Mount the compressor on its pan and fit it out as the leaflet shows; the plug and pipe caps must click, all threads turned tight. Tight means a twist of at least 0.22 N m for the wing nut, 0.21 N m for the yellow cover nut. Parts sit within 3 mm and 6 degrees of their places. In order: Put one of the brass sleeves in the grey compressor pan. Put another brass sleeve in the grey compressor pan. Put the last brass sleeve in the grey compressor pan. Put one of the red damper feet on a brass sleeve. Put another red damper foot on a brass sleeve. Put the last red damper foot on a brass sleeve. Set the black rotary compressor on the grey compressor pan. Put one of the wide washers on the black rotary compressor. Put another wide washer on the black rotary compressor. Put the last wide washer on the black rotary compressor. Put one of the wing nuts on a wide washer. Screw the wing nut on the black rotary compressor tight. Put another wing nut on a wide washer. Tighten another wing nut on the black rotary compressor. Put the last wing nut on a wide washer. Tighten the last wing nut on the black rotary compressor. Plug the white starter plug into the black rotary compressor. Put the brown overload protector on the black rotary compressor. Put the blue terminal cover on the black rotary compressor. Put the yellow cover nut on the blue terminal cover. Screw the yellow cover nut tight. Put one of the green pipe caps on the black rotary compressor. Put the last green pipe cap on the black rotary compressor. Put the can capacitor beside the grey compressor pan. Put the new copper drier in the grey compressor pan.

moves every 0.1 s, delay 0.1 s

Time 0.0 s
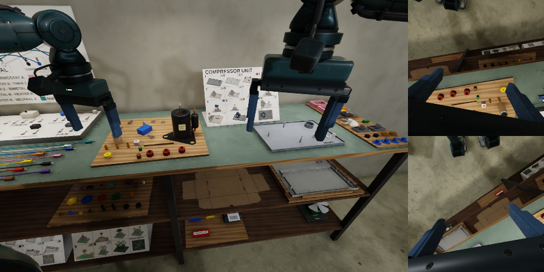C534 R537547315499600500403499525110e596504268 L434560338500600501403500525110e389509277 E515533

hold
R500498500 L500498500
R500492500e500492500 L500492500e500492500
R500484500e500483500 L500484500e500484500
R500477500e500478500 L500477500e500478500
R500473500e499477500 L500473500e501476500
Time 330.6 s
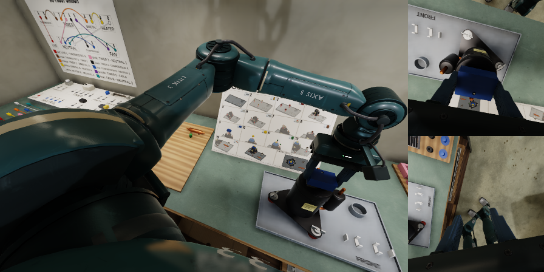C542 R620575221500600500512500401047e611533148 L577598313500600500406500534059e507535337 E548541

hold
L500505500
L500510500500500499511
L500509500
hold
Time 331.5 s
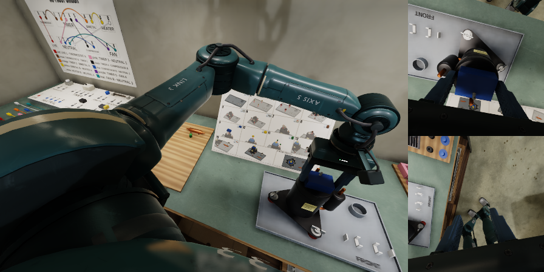C542 R620575221500600500512500401047e611533148 L577601313501600500406501534070e507536337 E548541

L495472502
L489468504500499501500
L479477507500495501500
L470489510500490500474
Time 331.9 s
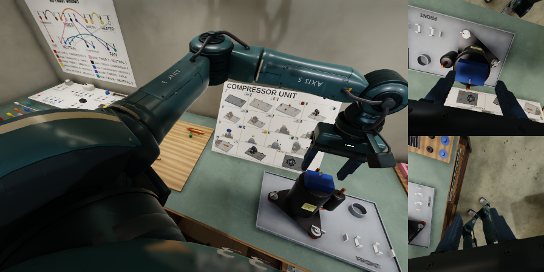C542 R620575221500600500512500401047e611533148 L572589314500600500405500532070e502530339 E548541

L459499514500487500500e461494516
L452503517500486500500
L448504518500486500500
L447505518499486501500
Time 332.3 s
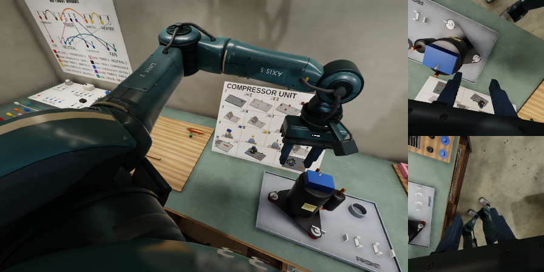C542 R620575221500600500512500401047e611533148 L556589319501600500401501515045e489529344 E548541

L448505517499486501500
L448505517500485501500
L448505518500485500500
L448505518500486500500
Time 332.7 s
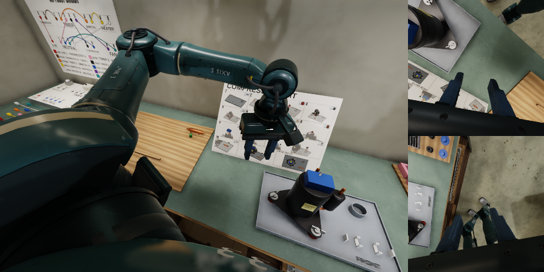C542 R620575221500600500512500401047e611533148 L531591327501600499400501491044e459533347 E548541

L448505518500486501500
L448505517500486501500
L448506517500486501500
L448507518500486501500
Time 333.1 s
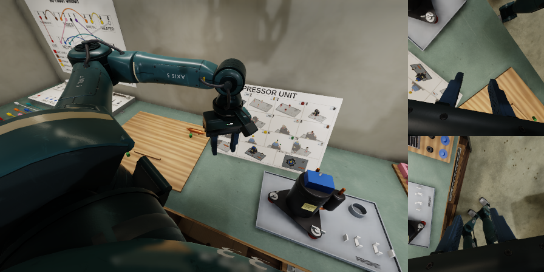C542 R620575221500600500512500401047e611533148 L509594334501600500404501471044e434538341 E548541

L449508518500486500500
L449508518500486500500
L449509517500486501500
L449509517500486501500e462516462
